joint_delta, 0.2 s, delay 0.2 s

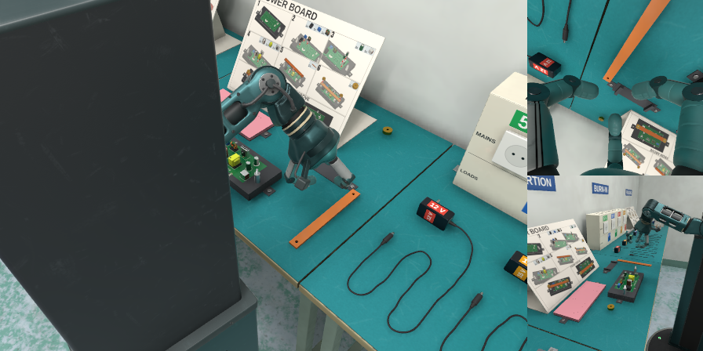R joints 89 6 105 -44 -85 -94, -1 -418 127, -7 -37 -93, 99 9 -11, 45, tips 0 -31 137, 27 15 136, -26 15 136. Torso joints 828. Base. Camera -426 51 754, 57 -41 -71, -60 -80 -2

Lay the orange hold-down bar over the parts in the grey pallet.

R488485472472537546501t500500500i501500500m500500500 B500500500
